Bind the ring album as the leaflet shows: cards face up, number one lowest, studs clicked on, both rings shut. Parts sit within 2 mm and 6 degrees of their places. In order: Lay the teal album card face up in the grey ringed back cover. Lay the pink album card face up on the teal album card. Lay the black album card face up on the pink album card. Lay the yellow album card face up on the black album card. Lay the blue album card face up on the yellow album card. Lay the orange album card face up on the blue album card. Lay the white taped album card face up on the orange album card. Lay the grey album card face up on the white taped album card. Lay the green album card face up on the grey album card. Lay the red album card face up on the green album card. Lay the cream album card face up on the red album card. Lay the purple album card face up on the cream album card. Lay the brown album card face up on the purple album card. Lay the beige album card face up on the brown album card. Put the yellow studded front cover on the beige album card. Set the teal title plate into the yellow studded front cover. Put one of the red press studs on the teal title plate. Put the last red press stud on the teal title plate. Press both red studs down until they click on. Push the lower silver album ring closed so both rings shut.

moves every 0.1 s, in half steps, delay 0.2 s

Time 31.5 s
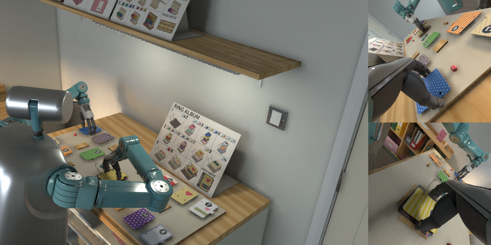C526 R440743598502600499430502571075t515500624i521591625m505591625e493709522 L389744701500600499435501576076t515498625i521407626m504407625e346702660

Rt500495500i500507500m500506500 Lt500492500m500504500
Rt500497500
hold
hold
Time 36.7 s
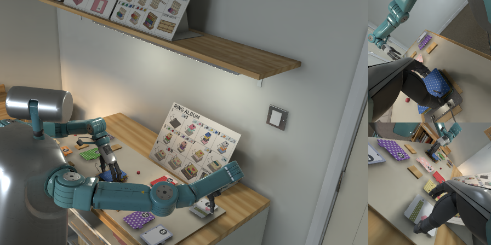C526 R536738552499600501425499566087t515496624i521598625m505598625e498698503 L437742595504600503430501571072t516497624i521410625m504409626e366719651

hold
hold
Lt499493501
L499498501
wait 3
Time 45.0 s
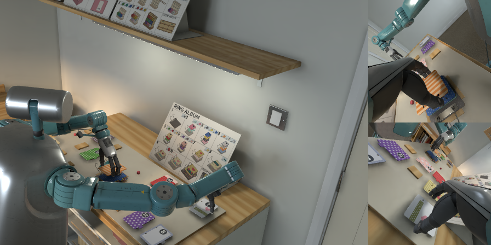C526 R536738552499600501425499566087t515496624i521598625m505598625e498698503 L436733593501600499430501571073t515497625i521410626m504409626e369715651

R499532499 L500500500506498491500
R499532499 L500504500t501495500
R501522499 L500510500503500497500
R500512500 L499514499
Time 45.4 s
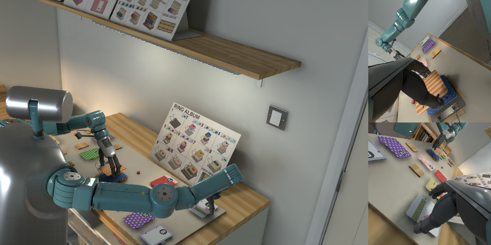C526 R536743552499600501425499566087t515496624i521598625m505598625e498700503 L436733594504600502429502571073t515497625i521410626m504409626e368715651

L500516500500500500500
R500500500 L500520500
L500526500
L500528500
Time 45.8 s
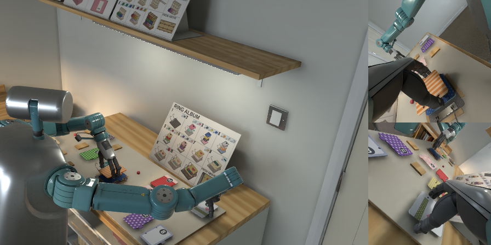C526 R536745552499600501425499566087t515496624i521598625m505598625e498701503 L436736594505600502429502571073t516497625i521410626m504409626e367716651

L500526500
L500518500
hold
hold
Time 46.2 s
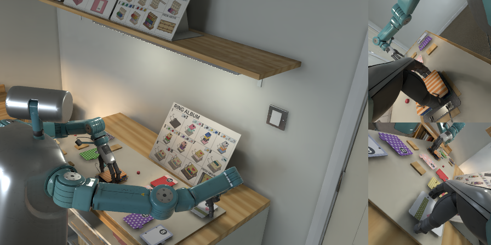C526 R536745552499600501425499566087t515496624i521598625m505598625e498701503 L436741594504600502429502571073t516497625i521410626m504409626e365720651

hold
Rt500506500i500494500m499495500 Lt500497500i500502500m500501500
Rt500511500m499489500 Lt500499500i500500501m500501500
Rt500505500i500494500m500495500 Lt500501500i500499500m500499500
Rt500504500i500494500m500495500 Lt500502500i500498500m500498500
Ri500498500m500499500 Lt500503500i500498500m500497500
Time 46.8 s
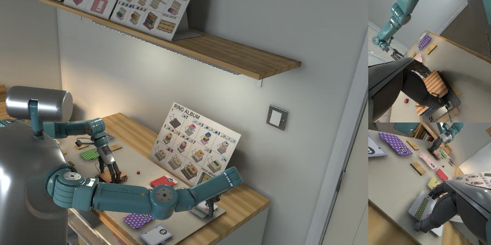C526 R536745552499600501425499566077t515501625i521593625m504593625e498701503 L436741594505600502429502571074t516498624i521409626m504409626e365720651

Rt500507501i500497501m500498500 Lt500503500i500497500m500496500
Lt500505500i500495500m500494500
Rt500508500i500495500m500497499 Li500495500
Ri500495500m500497500
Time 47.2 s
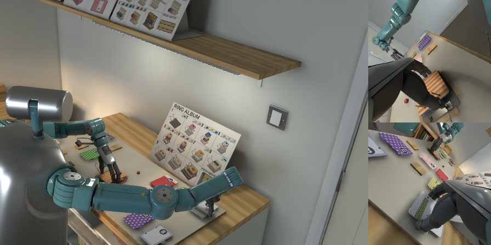C526 R536745552499600501425499566073t515502624i521591625m504591625e498701503 L436741594505600502429502571080t515501624i521407626m504406626e365720651

hold
L500488500
R500498500 L500468500
R500488500 L500452500
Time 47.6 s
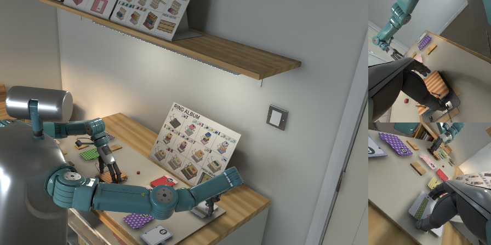C526 R536745552499600501425499566072t515503624i521590625m504591625e498701503 L436741594505600502429502571088t515505624i521402626m504402626e365720651

R500474500 L500446500
R483470509 L493456516
R452478523 L479476544499500501500
R423486536 L467492574499502501500
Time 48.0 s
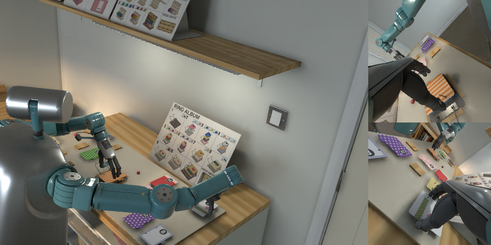C526 R536742552499600501425499566072t515503624i521590625m504591625e498700503 L436733594505600502429502571088t515505624i521402626m504402626e368715651

R407488543500502500500e495514448 L457498592
R400488545e495506459 L454498601500502503500
R399488546501502501500e495506473 L454498601499502504500
R399488546503502503500e498506487 L454500601
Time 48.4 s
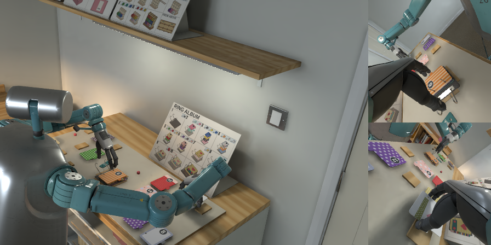C526 R523738558500600500426500567072t515503624i521590625m504591625e497703494 L430730607504600501430502571088t515505624i521402626m504402626e357714656

R400488548 L454504601500502503500
R400488548500502503500 L453516597500502503500
R400488548 L453534591500502503500
R400488548501502501500 L457544575499502501500
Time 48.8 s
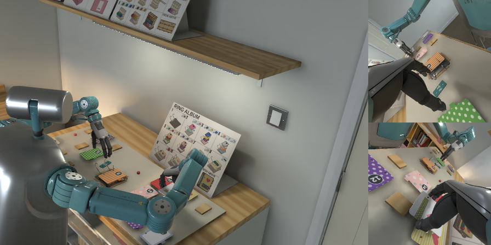C526 R502736568500600501426500568072t515503624i521590625m504591625e497704490 L420730628503600500431502572088t515505624i521402626m504402626e342713658

R400488548501502501500 L468538556499502501500
R399486546501502501500e503496540 L481524531500502503500
R400488545 L493510513
R400490542500502500500
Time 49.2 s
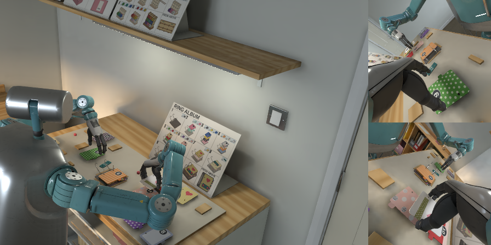C526 R481733578500600501428499569072t515503624i521590625m504591625e497705495 L412737644502600499432502574088t515505624i521402626m504402626e331714658

R399492541 L500500500
R396492538501502501500
R396492535501502501500
R406494531501502501500
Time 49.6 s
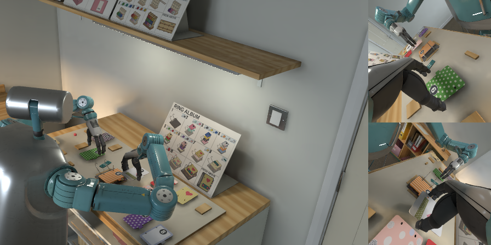C526 R460731587500600500429500570072t515503624i521590625m504591625e497704507 L411738646501600499433501574088t515505624i521402626m504402626e331714658

R421496526t501507501e488490555
R446502518501502501500
R475516509
R494520503
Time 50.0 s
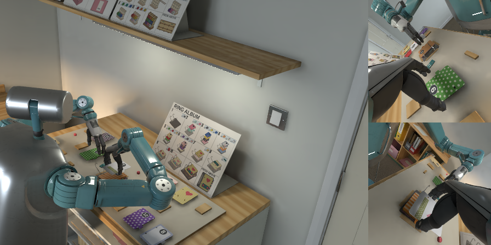C526 R440730594500600501429499571072t515503624i521590625m504591625e495703520 L410738646501600499433501574088t515505624i521402626m504402626e330714658

hold
hold
hold
hold
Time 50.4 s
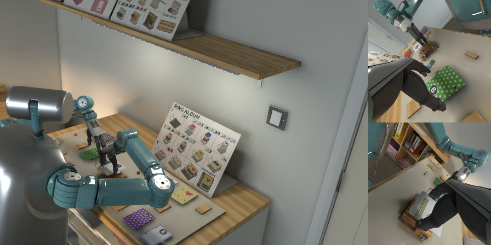C526 R437732595499600501430499571072t515503625i521590625m504591625e494704522 L411738646501600499433501574088t515505624i521402626m504402626e330714658

hold
R501500499
hold
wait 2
R501506501500498497500
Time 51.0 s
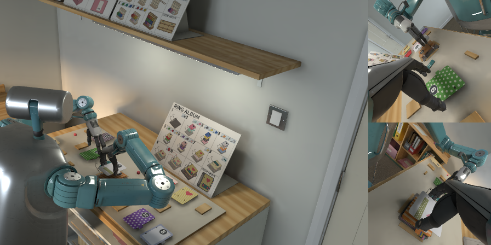C526 R437732594499600501430499571072t515503625i521590625m504591625e494704521 L411738646501600499433501574088t515505624i521402626m504402626e330714658

R501512501500498494500
R500516500
R500516500
R500520500
R500524500
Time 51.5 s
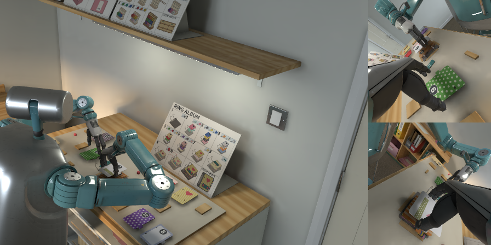C526 R437734595502600501429500571072t515503625i521590625m504591625e494705522 L410738646501600499433501574088t515505624i521402626m504402626e330714658

R499526499
R500524500
R500514500
R500506500
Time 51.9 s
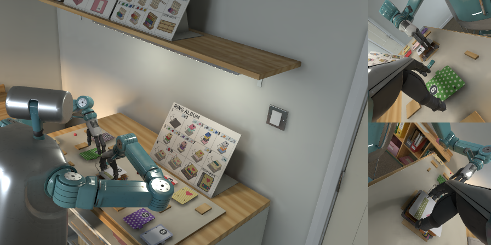C526 R437739595502600501429500571072t515503625i521590625m504591625e494708521 L410738646501600499433501574088t515505624i521402626m504402626e330714658

hold
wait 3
Rt500504500i500498500m500499500
Rt500499500i500499500m500499500
Ri500501500m500501500
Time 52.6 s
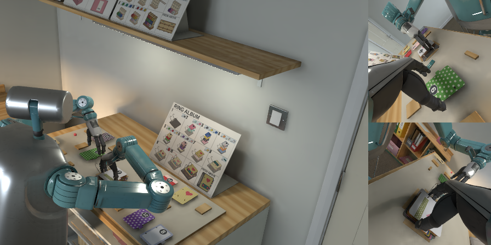C526 R437741595502600501429500571072t515503625i521590625m504591625e494709521 L410738646501600499433501574088t515505624i521402626m504402626e330714658

Rt500498500i500502500m500502500
Rt500498500i500503500m500503500
Rt500498500i500503500m500503500
Rt500496500i500506500m500506500
